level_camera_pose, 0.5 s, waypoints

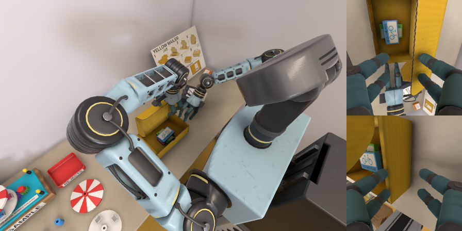R 90 743 546, -42 81 -42, 56 59 58, 46, tips 18 -32 131, 19 30 131, -19 30 131, -19 -31 130. L -8 560 466, -11 98 18, -70 -21 68, 44, tips 19 29 130, 19 -31 131, -19 -31 131, -19 31 131. Base. Camera 1595, 2 80 60, 100 -3 0
R523686387458581458556559558046t500500500i500500500m500500500r500500500 L498640366489598518430479568044t500500500i500500500m500500500r500500500 B500500500

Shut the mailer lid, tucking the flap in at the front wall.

R523688387459581458557559558052t500498500i500504500m500504500r500497500 L486632378509600498428508569046t500502501
